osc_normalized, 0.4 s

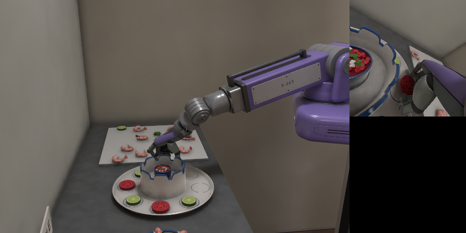R 568 270 27, 1 0 -100, 99 -14 1, 25, tips 16 17 107, 16 80 106, 7 35 84, -8 31 77, -18 32 69. Base. Camera 244 1231 532, 27 -91 -31, -96 -28 -1

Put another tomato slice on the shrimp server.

[-0.036, 0.040, -0.093, 0.003, 0.006, -0.071, 0.48, 0.000, 0.000, 0.000, 0.000, 0.000, 0.000, 0.000, 0.000, 0.000, 0.000, 0.000, 0.000, 0.000, 0.000, 0.000, 0.000, 0.000, 0.000]
